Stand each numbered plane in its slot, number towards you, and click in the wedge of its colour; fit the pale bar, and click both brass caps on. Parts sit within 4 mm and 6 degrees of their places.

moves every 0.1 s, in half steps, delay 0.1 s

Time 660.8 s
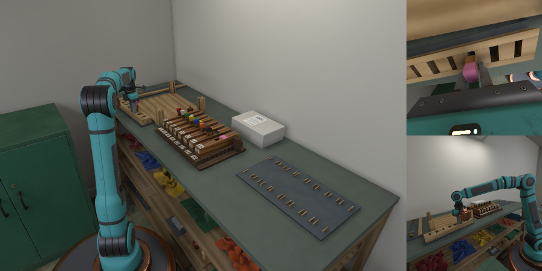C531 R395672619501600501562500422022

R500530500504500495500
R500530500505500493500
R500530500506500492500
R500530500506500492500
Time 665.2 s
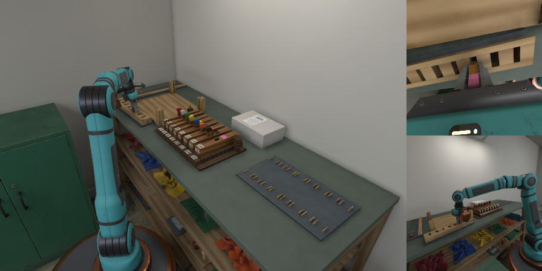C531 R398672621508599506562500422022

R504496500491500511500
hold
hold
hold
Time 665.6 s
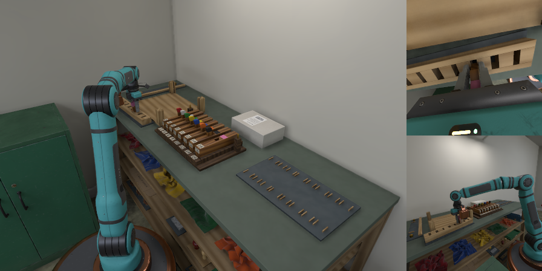C531 R399672622500600500562500422022

hold
R501516498
R501532498
R501532498499500502500
R501530498497500503478
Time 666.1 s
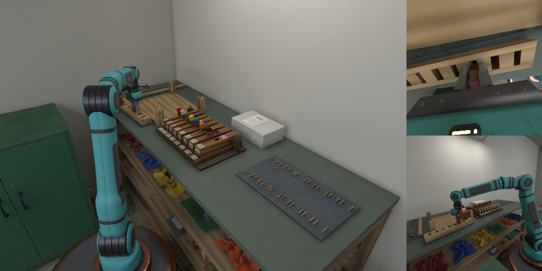C531 R399672622500600501562500422022

R501530498495500507500
R498530499495500507500
R498530499494500508500
R498530499492500508500
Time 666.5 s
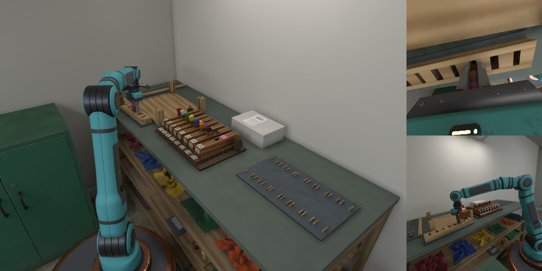C531 R399672621498600499562500422016

R498530499492500509500
R498530499492500509500
R498530499491500511500
R498530499491500511500
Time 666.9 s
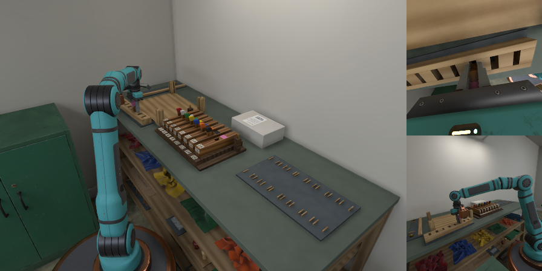C531 R399672622495600496562500422016

R498530499491500511500
R496530498491498511500
R496530498492498509500
R496528498492498509500
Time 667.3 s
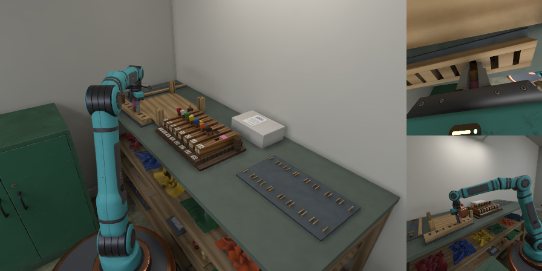C531 R399672622491599493562500422016

R496528498492500509500
R496528498491500511500
R496528498491500511500
R496528498491498511500
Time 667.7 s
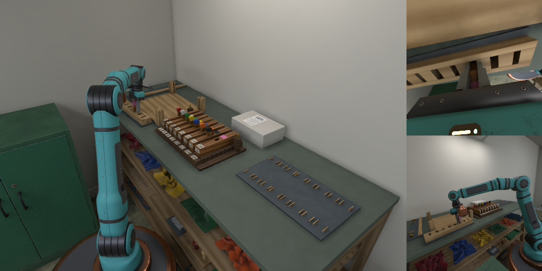C531 R399672622487599490562500421016

R496528498492498509500
R496528498492498509500
R497528497492498509500
R497528497492498509500
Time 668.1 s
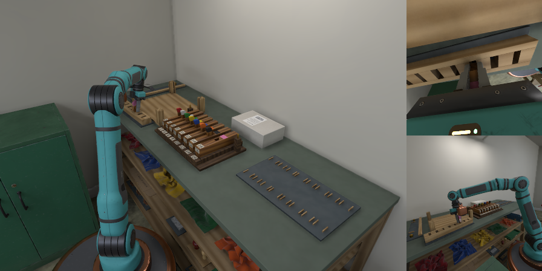C531 R399672622483598487562500421016

R497528497492498509500
R495528496492498509500
R494528498492498509500
R495528496492498509500
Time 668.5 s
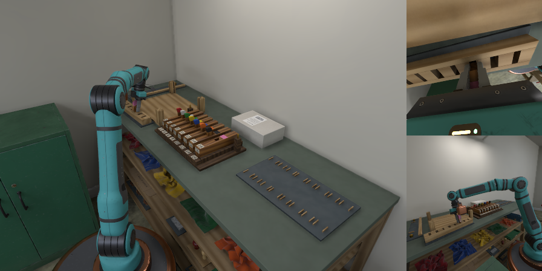C531 R399672622480597484562500422016

R495528496492498509500
R495528496493500510500
R495528496492500509500
R495528496492500509500
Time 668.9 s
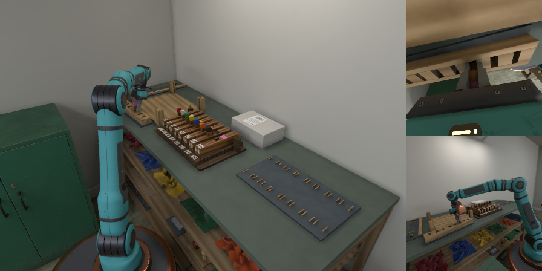C531 R399672622476595481562500422016

R495528496492498509500
R495528496492498509500
R495526496492498509500
R495526496492498509500
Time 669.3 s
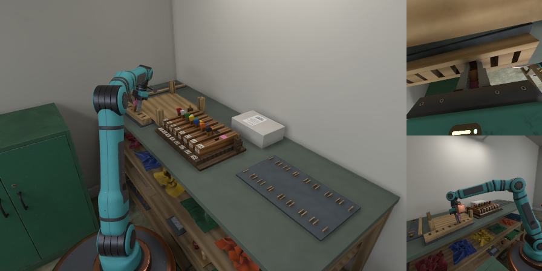C531 R400671622472593478562500422016

hold
hold
hold
R498512499508500491510
